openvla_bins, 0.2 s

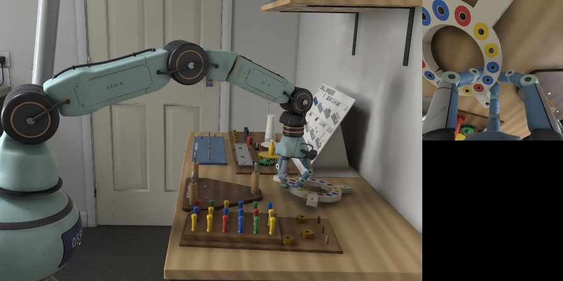R 232 129 1302, -2 97 25, -100 -3 5, 23, tips 0 -25 146, 10 11 142, -13 13 143. Base. Camera 485, 2 -97 -25

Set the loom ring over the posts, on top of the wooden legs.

129 101 121 128 128 128 12 128 128 128 132 128 131 125 127 130 128 128 128
